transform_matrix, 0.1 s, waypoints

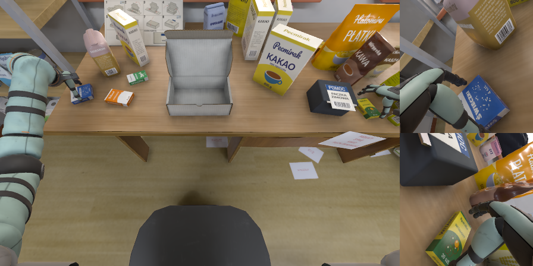R 564 -666 790, 5 -27 -96, 98 17 0, 81, tips 12 -18 99, 18 96 100, 3 98 100. L 638 504 789, 0 0 -100, -90 -43 0, 81, tips 13 13 101, 17 -86 105, 4 -95 102. Base. Head 0 48. Camera 193 -1 1250, 47 0 -88, 0 -100 0
right matrix: -0.165 0.985 0.051 0.564 0.949 0.173 -0.265 -0.666 -0.270 0.005 -0.963 0.790; gripper: 0.081; thumb: 0.012 -0.018 0.099; index: 0.018 0.096 0.100; middle: 0.003 0.098 0.100
left matrix: 0.430 -0.903 -0.003 0.638 -0.903 -0.430 0.001 0.504 -0.002 0.002 -1.000 0.789; gripper: 0.081; thumb: 0.013 0.013 0.101; index: 0.017 -0.086 0.105; middle: 0.004 -0.095 0.102
base: 0.000 0.000 0.000
head: 0.002 0.839

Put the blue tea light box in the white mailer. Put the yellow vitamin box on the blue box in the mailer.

right matrix: -0.165 0.985 0.050 0.564 0.948 0.172 -0.266 -0.666 -0.271 0.004 -0.963 0.776; thumb: 0.013 -0.019 0.098; index: 0.018 0.097 0.099; middle: 0.003 0.098 0.101
left matrix: 0.437 -0.899 0.000 0.638 -0.899 -0.437 0.000 0.504 0.000 0.000 -1.000 0.775; gripper: 0.080; thumb: 0.013 0.014 0.102; index: 0.018 -0.092 0.102; middle: 0.004 -0.092 0.104
head: 0.014 0.837
